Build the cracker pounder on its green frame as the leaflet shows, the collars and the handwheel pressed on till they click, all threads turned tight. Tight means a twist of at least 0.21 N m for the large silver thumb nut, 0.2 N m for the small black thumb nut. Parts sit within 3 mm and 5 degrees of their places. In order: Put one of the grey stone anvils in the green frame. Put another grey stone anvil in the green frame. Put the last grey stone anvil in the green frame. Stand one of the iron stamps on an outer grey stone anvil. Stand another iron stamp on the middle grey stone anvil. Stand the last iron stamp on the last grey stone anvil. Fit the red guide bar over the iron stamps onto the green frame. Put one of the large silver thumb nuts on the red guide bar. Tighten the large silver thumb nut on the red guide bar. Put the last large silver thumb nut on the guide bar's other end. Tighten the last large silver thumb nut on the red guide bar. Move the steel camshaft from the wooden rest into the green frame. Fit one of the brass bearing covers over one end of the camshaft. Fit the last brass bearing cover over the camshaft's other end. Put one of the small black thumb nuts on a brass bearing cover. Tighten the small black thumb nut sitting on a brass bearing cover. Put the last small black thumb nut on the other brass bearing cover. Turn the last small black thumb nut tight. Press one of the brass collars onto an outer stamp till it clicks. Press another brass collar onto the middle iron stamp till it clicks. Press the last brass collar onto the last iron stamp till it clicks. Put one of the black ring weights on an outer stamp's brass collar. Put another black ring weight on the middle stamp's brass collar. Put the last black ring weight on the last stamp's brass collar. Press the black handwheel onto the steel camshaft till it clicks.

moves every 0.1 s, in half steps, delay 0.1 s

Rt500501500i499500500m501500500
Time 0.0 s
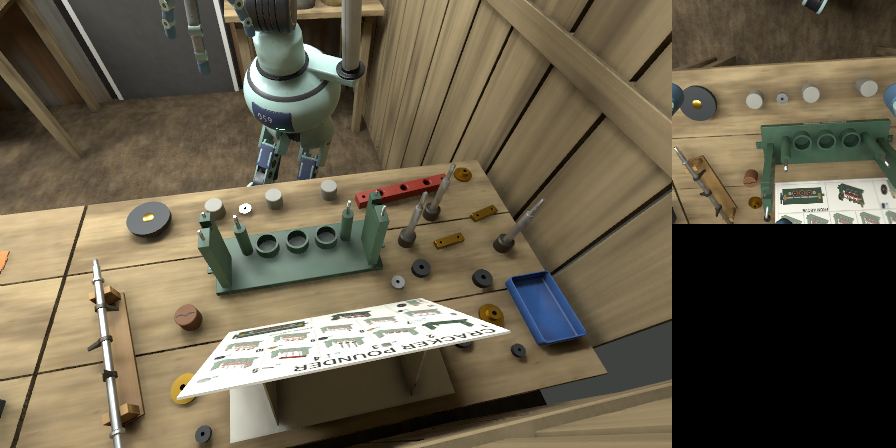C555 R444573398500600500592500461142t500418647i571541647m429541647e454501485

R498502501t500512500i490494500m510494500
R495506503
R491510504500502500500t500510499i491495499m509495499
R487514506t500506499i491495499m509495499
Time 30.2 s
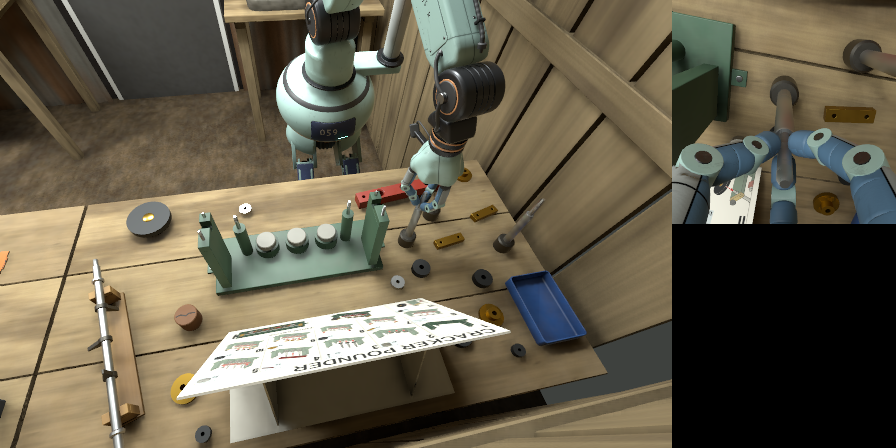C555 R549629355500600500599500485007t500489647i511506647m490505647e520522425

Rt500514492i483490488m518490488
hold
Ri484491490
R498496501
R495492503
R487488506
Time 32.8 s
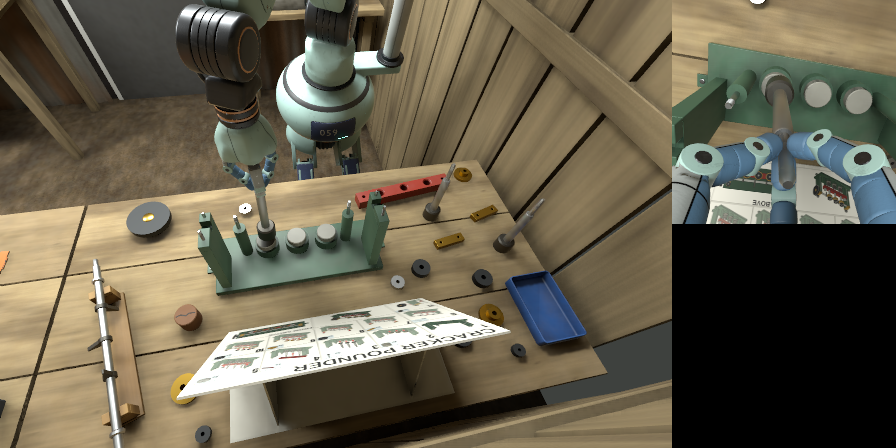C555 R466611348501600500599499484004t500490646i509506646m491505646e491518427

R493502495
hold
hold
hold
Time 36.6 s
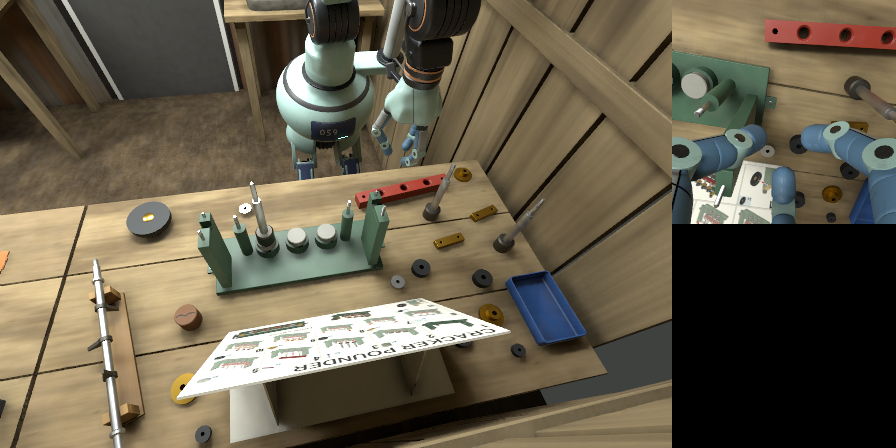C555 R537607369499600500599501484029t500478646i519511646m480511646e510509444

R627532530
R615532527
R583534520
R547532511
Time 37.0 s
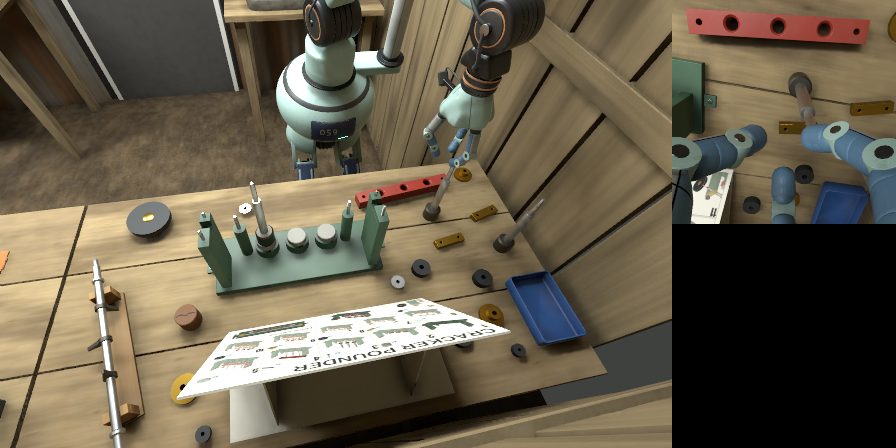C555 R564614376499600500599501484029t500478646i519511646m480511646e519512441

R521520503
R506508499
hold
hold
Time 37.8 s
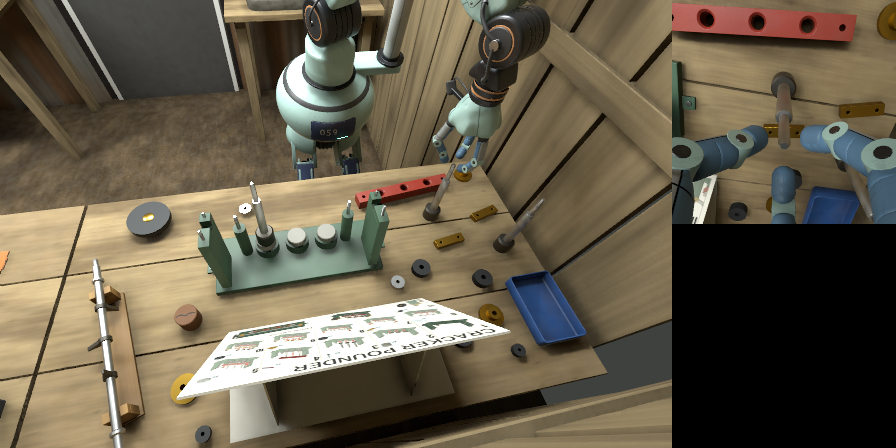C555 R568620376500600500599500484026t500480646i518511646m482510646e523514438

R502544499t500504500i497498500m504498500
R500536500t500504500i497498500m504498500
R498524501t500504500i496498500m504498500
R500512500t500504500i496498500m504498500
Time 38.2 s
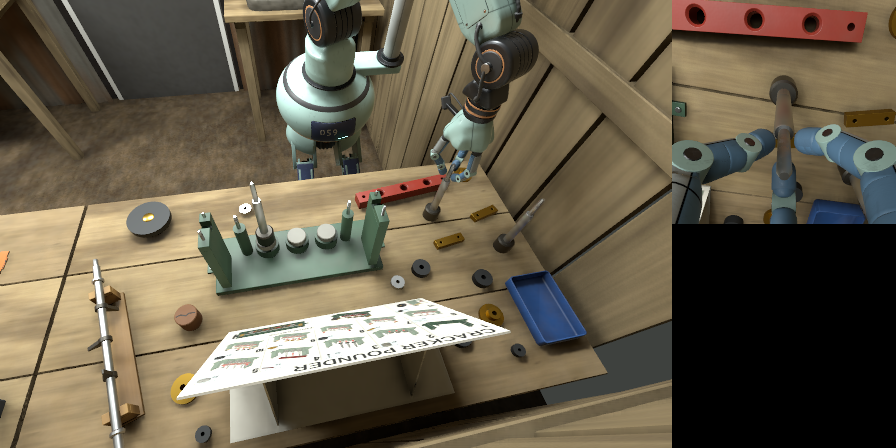C555 R568628376500600500599500485015t500485646i514508646m487508647e525517434

R500504500t500504500i496498500m504498500
Rt500504500i496498500m504498500
Rt500504500i496498500m504497500
Rt500501500i499500500m501499499
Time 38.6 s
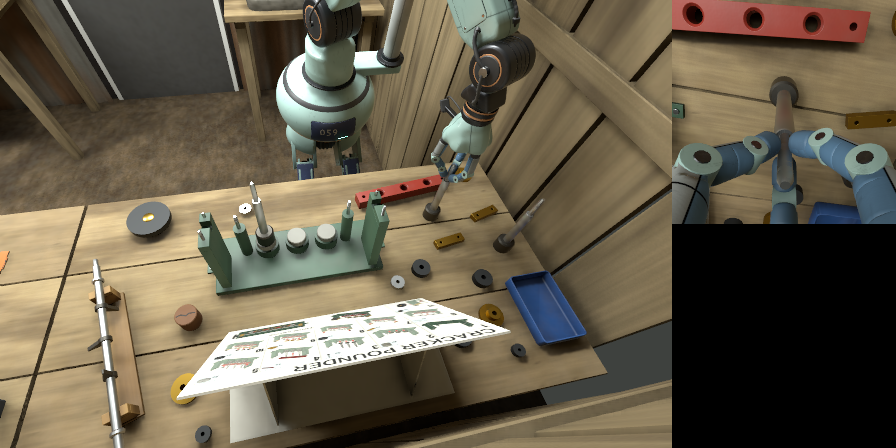C555 R568629376500600500599500485007t500489647i510506647m490506647e525517434

Rt500505497i493496496m508495495
Rt500510494i487492491m514492491
Rt500513492i483490488m518490488
Ri484490489
hold
Rm516490489
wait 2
R498496501
R494492501
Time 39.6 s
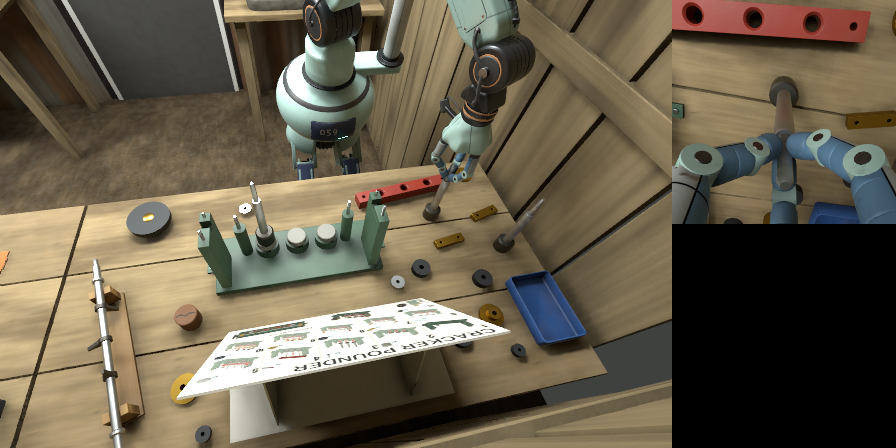C555 R568629376500600500599500485004t500490646i509505646m491505646e525517434

R485488501
R475482503
R461476506
R446468504
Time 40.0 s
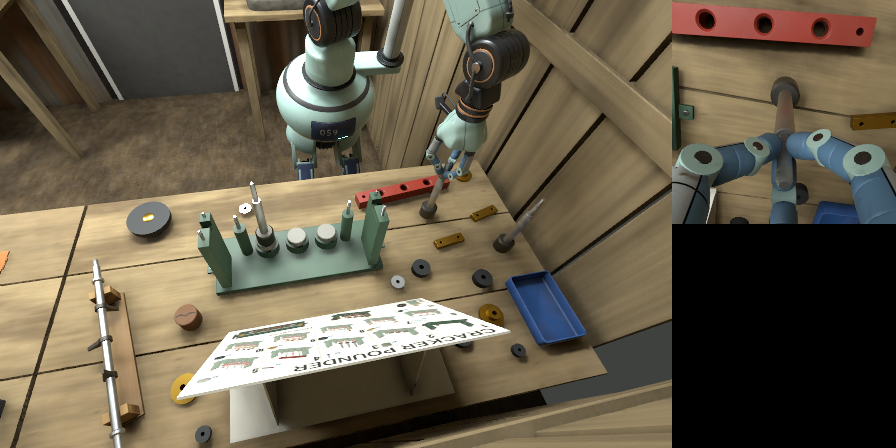C555 R562626377500600500599500485004t500490646i509505646m491505646e522514437

R427466504
R411464505
R399464502
R388466498
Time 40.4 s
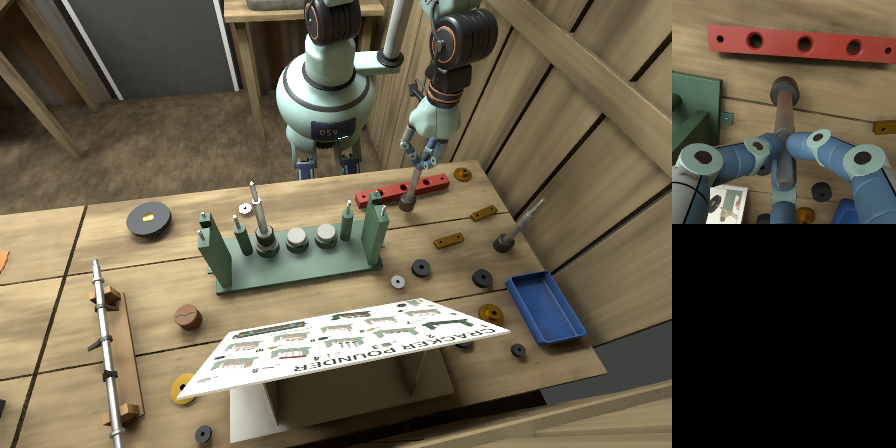C555 R544619377501600500599499485004t500490646i509505646m491505646e513509444

R383468492
R380468482
R382472468499502503500
R385476455
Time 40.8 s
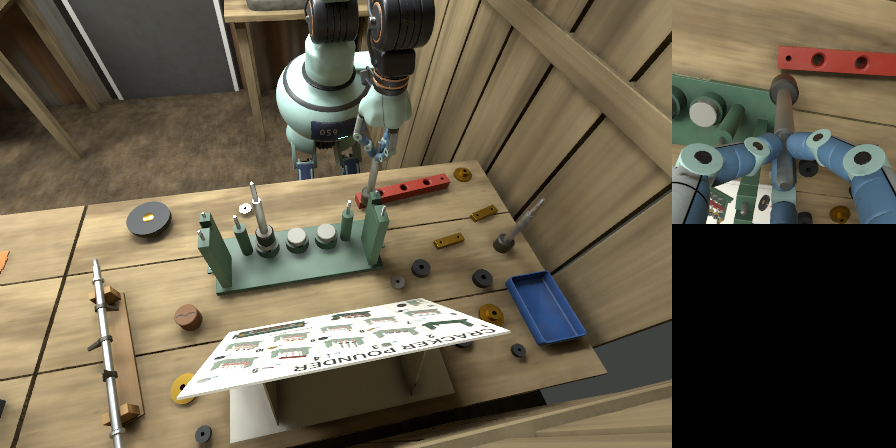C555 R521613374501600500599499485004t500490646i509505646m491505646e507507448

R392482445
R398486440
R406490438
R416492440
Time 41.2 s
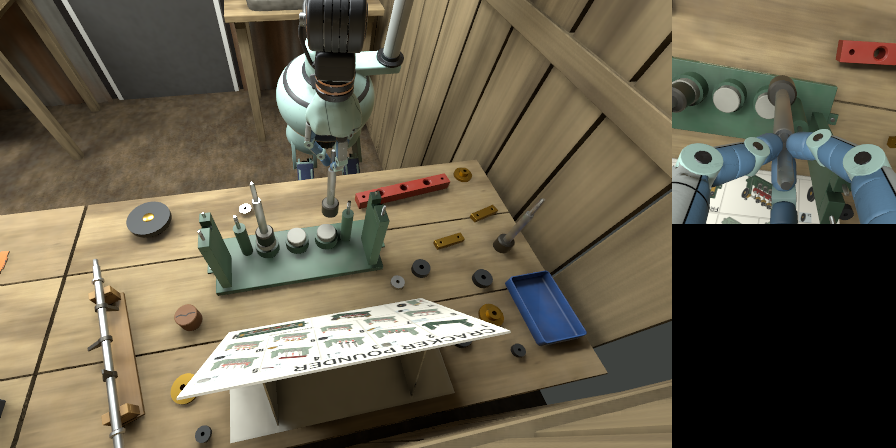C555 R496610361500600500599500484004t500490646i509505646m491505646e501510440

R434498450
R447504459
R461506470
R475506481
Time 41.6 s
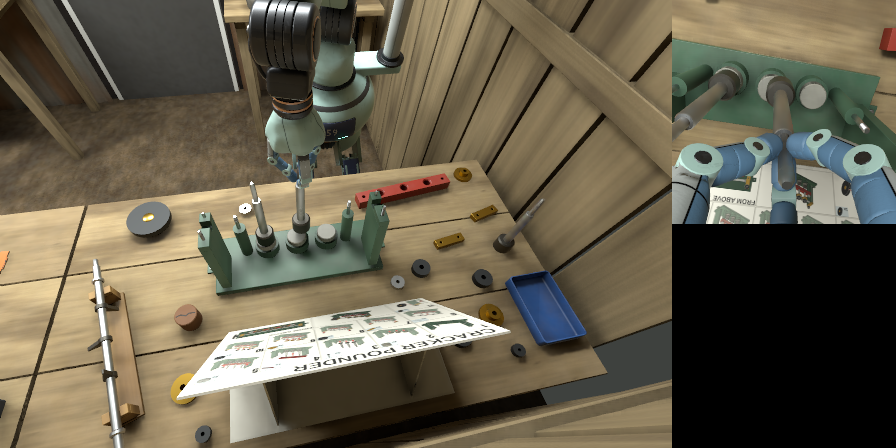C555 R483611352500600500599500484004t500490646i509505646m491505646e497515431

R486504489
R493502495
hold
hold
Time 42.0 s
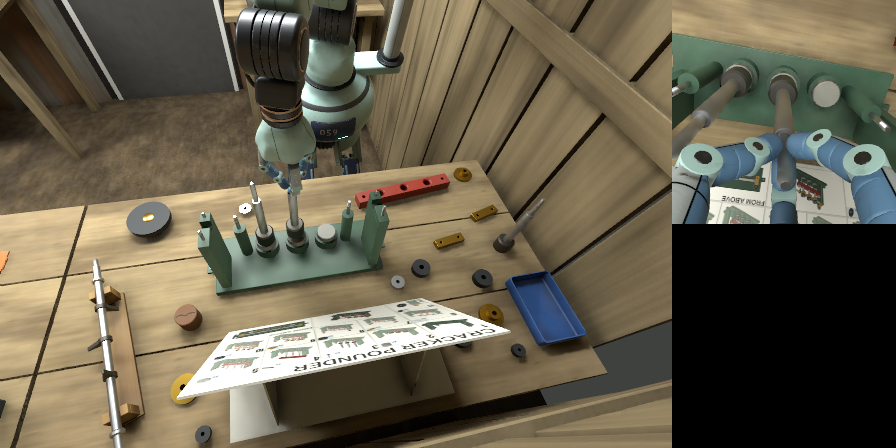C555 R481612350500600500599500484004t500490646i509505646m491505646e496516430

hold
hold
R500498500
R500500500
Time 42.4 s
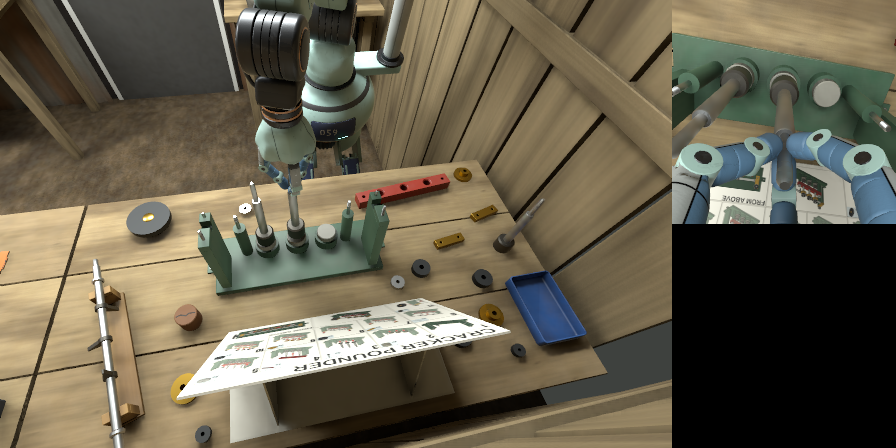C555 R481612350500600500599500484004t500490646i509505646m491505646e497516430

R500502500
R500504500
R501506502
R501506502
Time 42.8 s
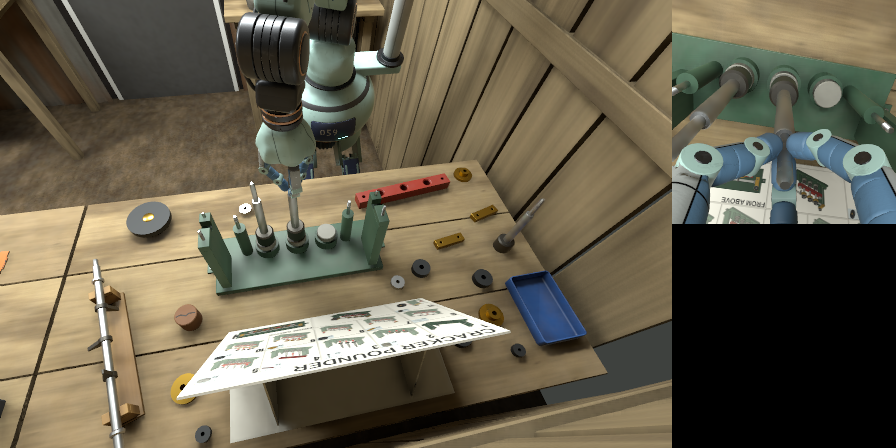C555 R481613350500600500599500484004t500490646i509505646m491505646e496516429

R500504500
R500502500
R500502500
hold
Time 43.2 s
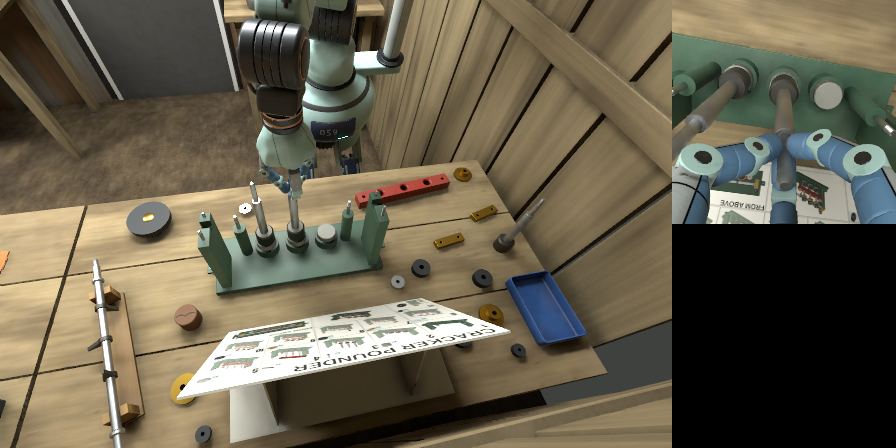C555 R481615350500600500599500484004t500490646i509505646m491505646e496517429

hold
R500504500t500509495i489492492m512493492
R500502500t500503499i496497498m504498498
R500500500t500499500i501501500m499501500
R500496500t500497500i502502500m497502500
R502480499t500495500i504503500m496502500
R504458500t500489500i509505500m491505500
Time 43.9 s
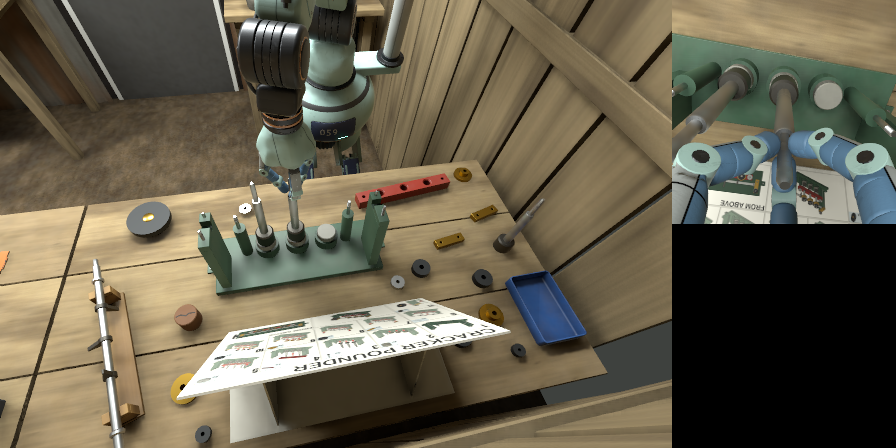C555 R481614350500600500599500484010t500487646i511507646m489506646e497516429

R510428502
R522408500t500495501i505503501
R560432500
R599466499
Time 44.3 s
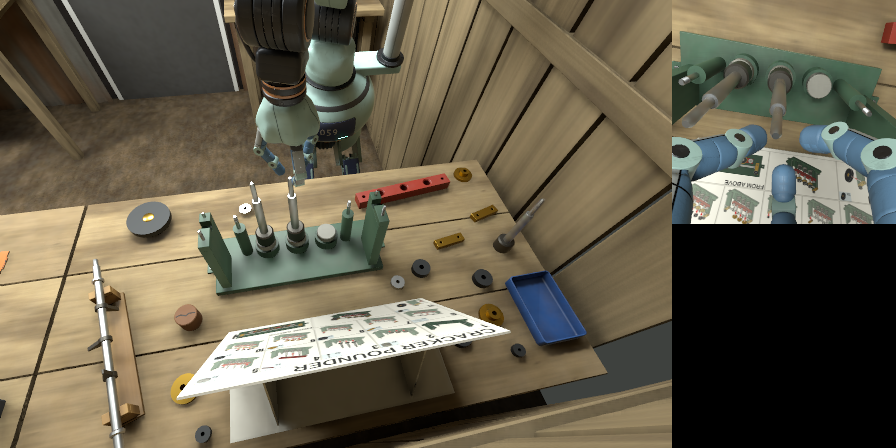C555 R484600350500600499599500484028t500477646i519511646m482510646e498514433

R621496498
R628510499
R628518499
R628518499
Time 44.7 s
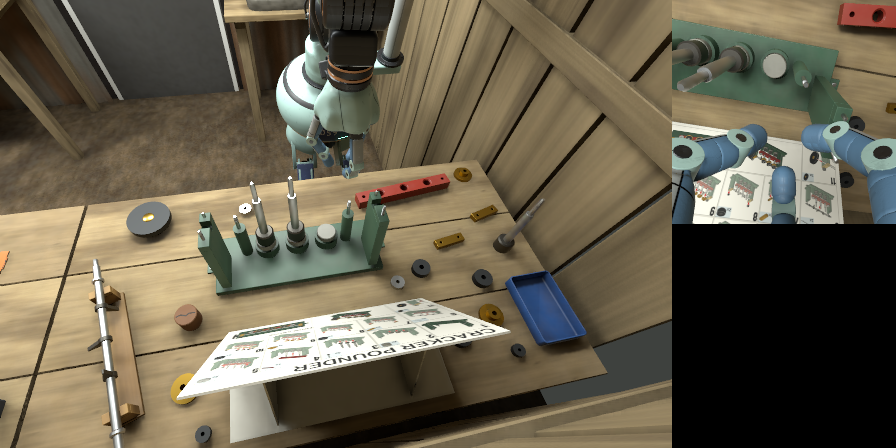C555 R508597350499600500599501484029t500478647i520511647m481511646e505513435

R628518499
R628518499
R628518499
R627520501
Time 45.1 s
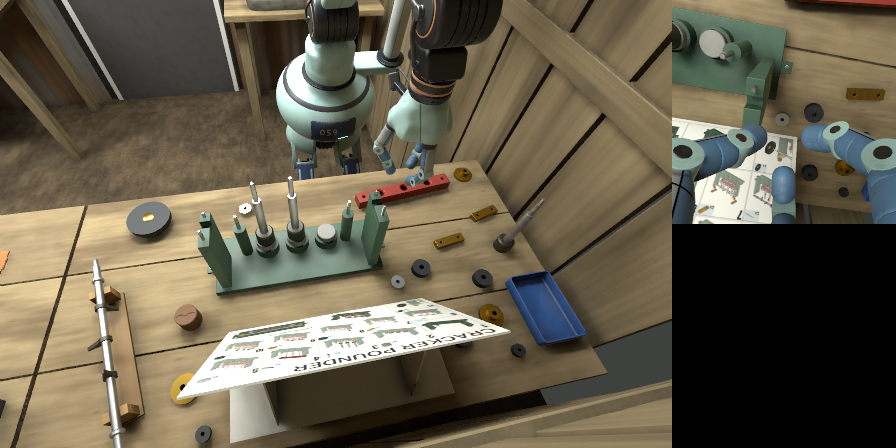C555 R536601350499600500599501484029t500478647i520511647m481511646e513516431

R623524503501500497500
R626526504
R626526504
R624524505
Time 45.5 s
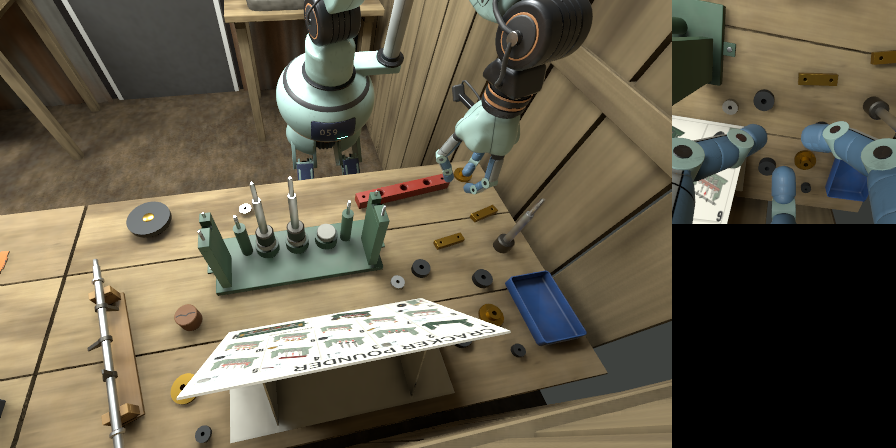C555 R564606351499600500599501484029t500478647i519511647m481511646e525523426

R625524507
R625526507
R618526506
R606526505
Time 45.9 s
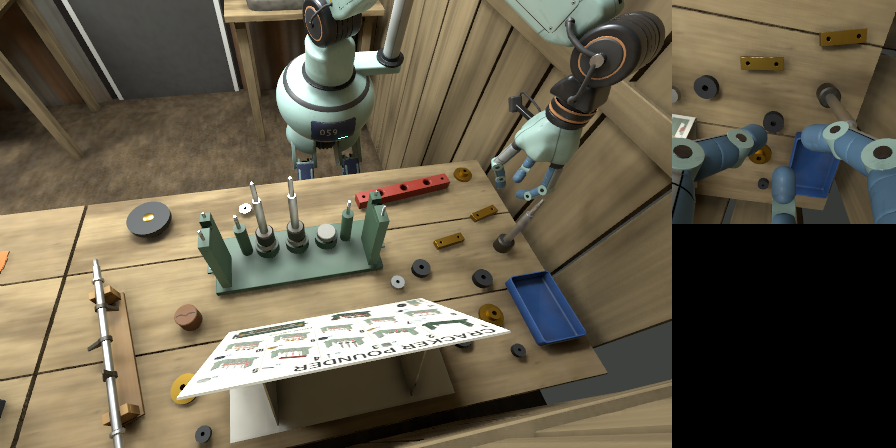C555 R591611352499600500599501484029t500478647i519511647m481511646e540534421

R579528502
R547526502
R520514499
R504504500
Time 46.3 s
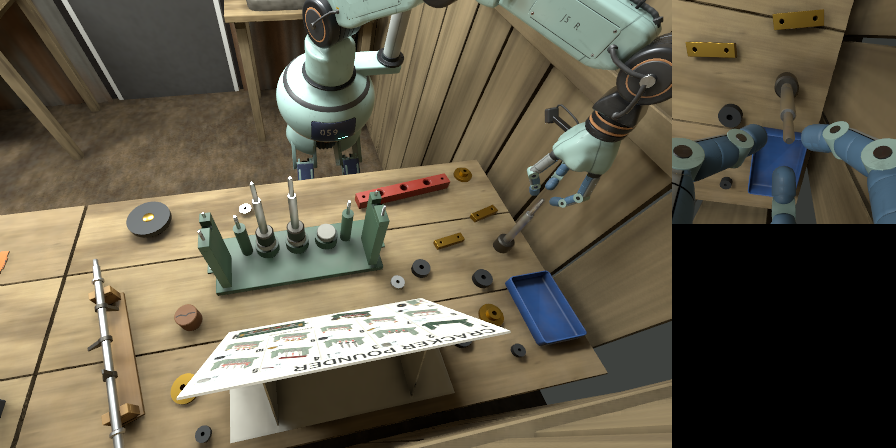C555 R609617353499600500599501484029t500478647i519511647m481511646e552548418

hold
R500500500
R500502500500498500500t500506500i495497500m503498501
R499514498
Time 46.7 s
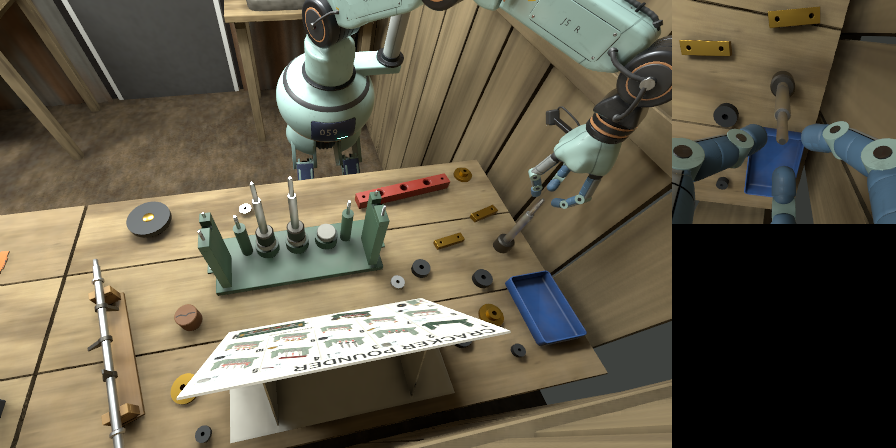C555 R609617353500600500599500484028t500478647i519511647m481511646e552548418

R499528498t500506499i495497500m504498500
R499540498t500506500i495497500m505497500
R499546498t500506500i495497500m505497500
R499538498t500505500i495497500m505497500
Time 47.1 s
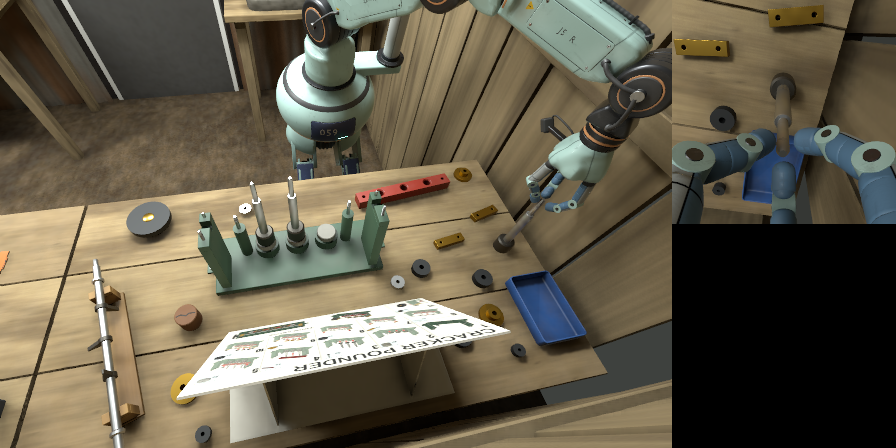C555 R609623353500600500599500485016t500485647i514508647m485509647e552549417

R500526500t500502499i495497499m505497499
R500512500t500500499i495497499m505497499
Rt500502499i498499499m502499499
Rt500508497i492496496m507496496
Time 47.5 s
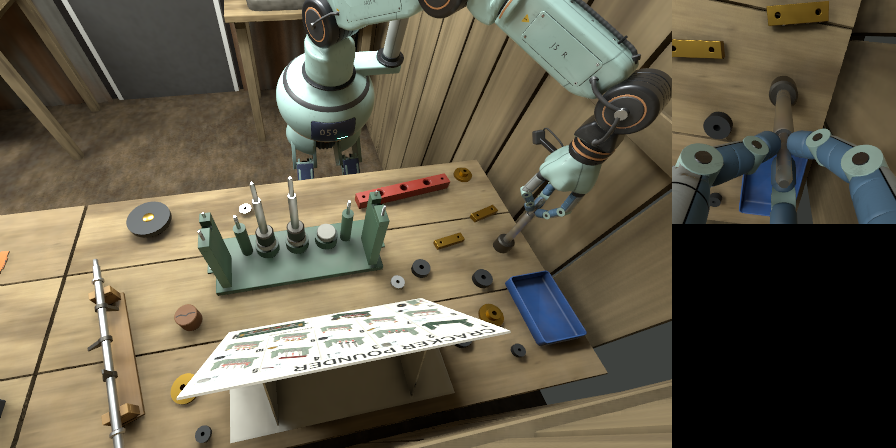C555 R609629353500600500599500485007t500488647i510505647m490506647e552550416

Rt500514494i486492491m514493492
Rt500516492i482490488m517490489
Rt500514492i482489488
Rm517490489
Ri483489488
hold
R499498498
R495496498
R486490493
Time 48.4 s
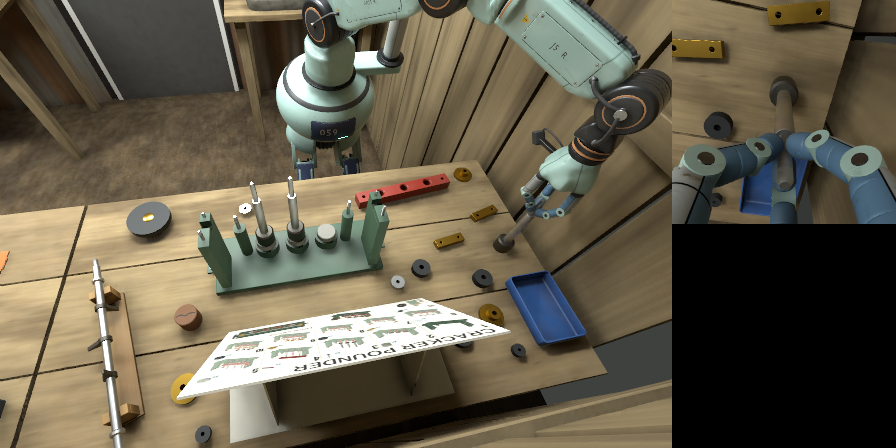C555 R609629352500600500599500485004t500491646i509505646m490505646e552550416

R476484487
R459478480
R444474471
R425474463
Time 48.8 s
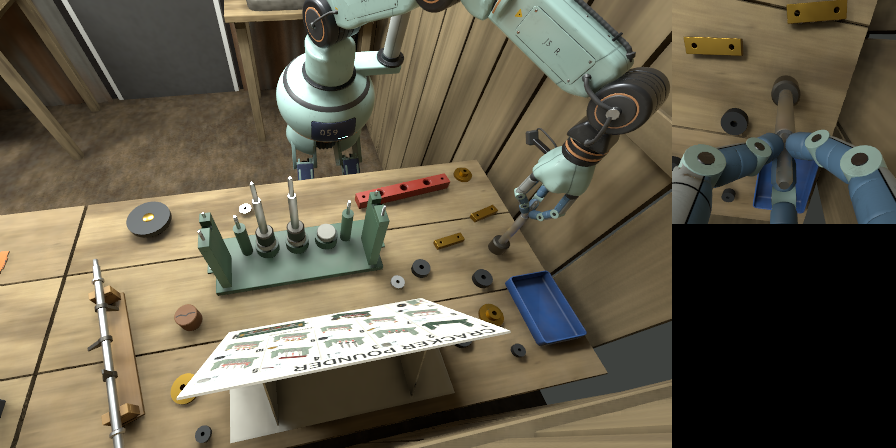C555 R600625348500600500599500485004t500491646i509505647m490505646e547547415

R410470456
R398472453
R389476453
R380480453500500500500
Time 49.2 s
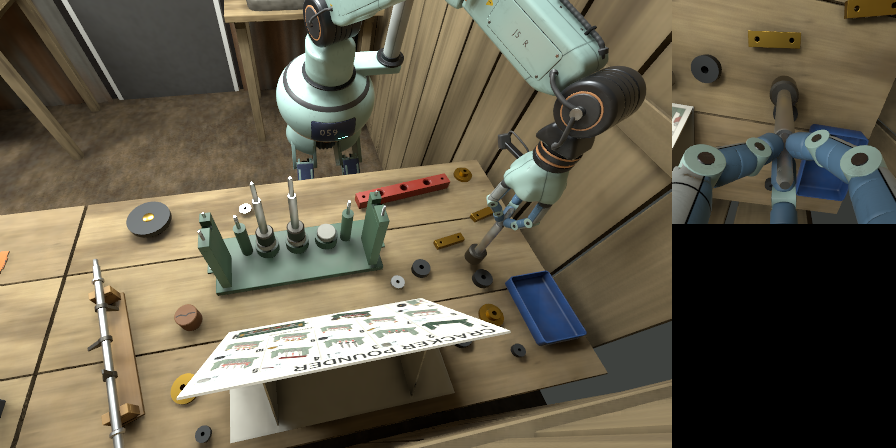C555 R582621339500600500599500485004t500491646i509505647m490505646e539543413

R376478453
R376480458
R373482461
R374482469
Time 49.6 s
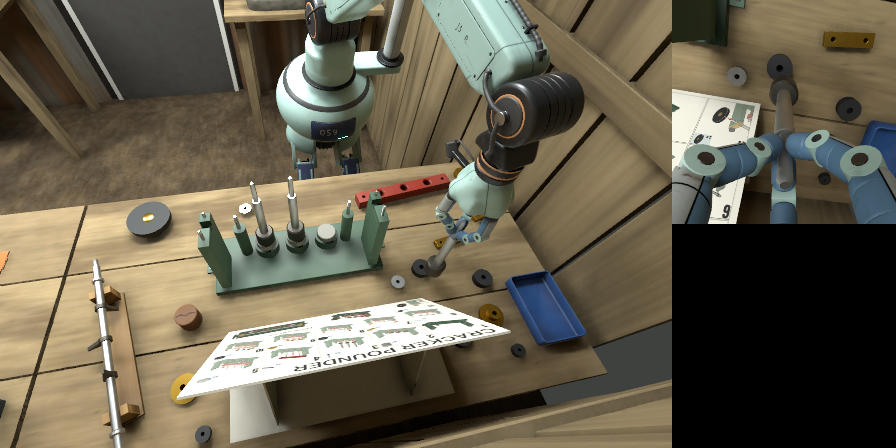C555 R551617328501600500599499485004t500491646i509505647m490505646e523538409

R372482477
R375482493
R379482511
R391480537
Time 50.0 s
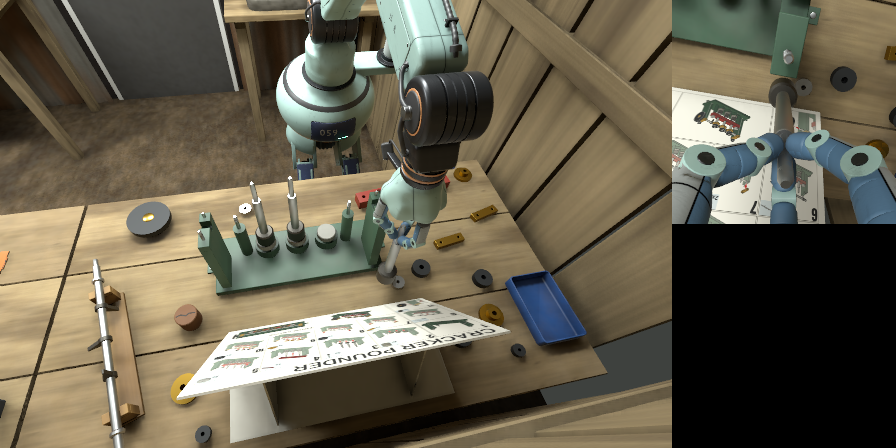C555 R527614326501600500599499485004t500491646i509505647m490505646e514535409

R400482559
R416484575
R434488580
R452494576
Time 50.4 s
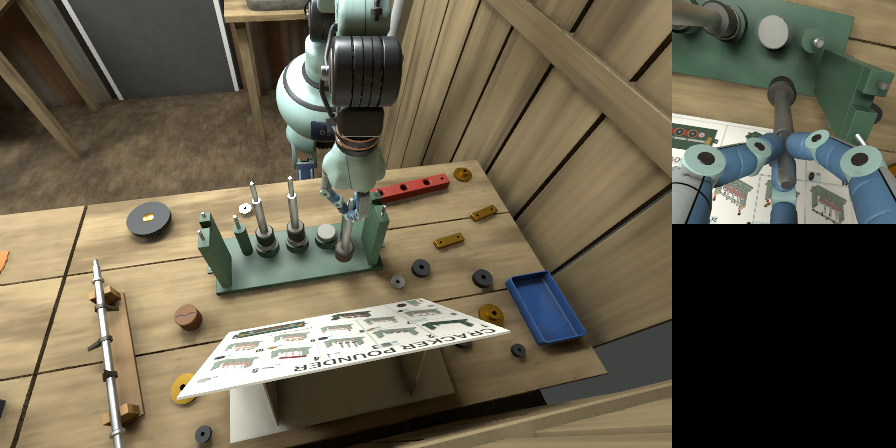C555 R507611339501600500599499485004t500491646i509505647m490505646e505523420

R465498566
R476502547
R483504530
R491504518
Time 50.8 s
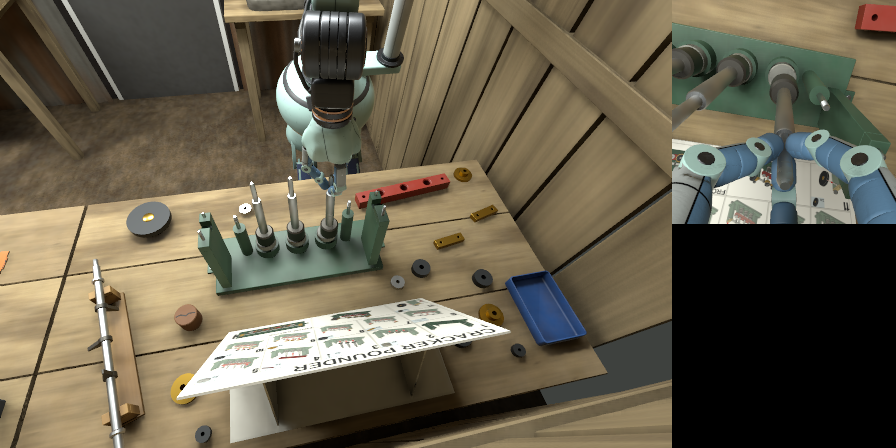C555 R499612352500600500599500485004t500491646i509505647m490505646e502514432

R495502509
hold
hold
R501496502
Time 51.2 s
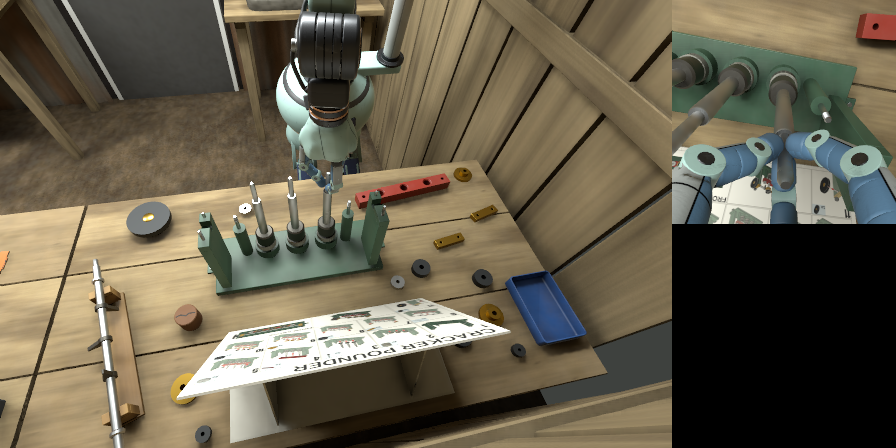C555 R498613353500600500599500485004t500491646i509505647m490505646e502514432

hold
hold
Rt500513493m517489488
R500498500
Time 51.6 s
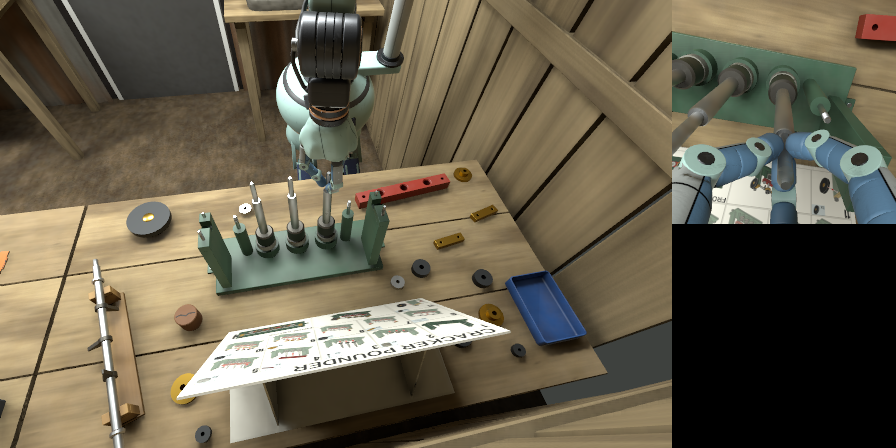C555 R498613353500600500599500485004t500491646i509505647m490505646e502514432

hold
R498500501
hold
R501500502
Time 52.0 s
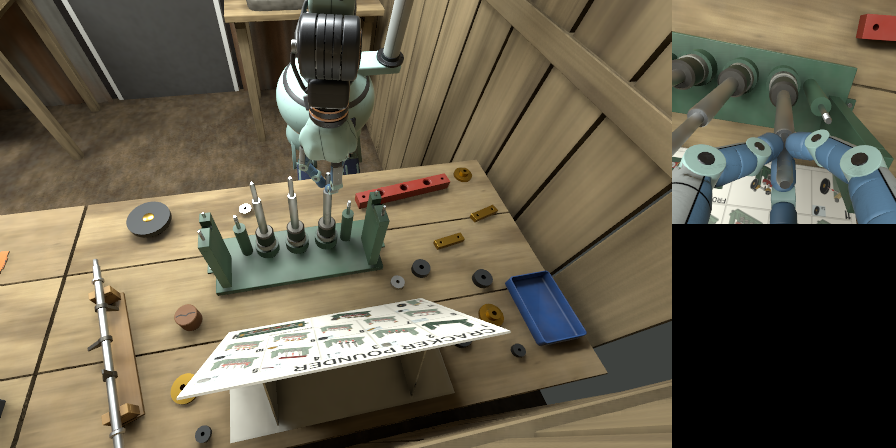C555 R498614353500600500599500485004t500491646i509505647m490505646e502514432

hold
R501500502
R498500501
R498502501
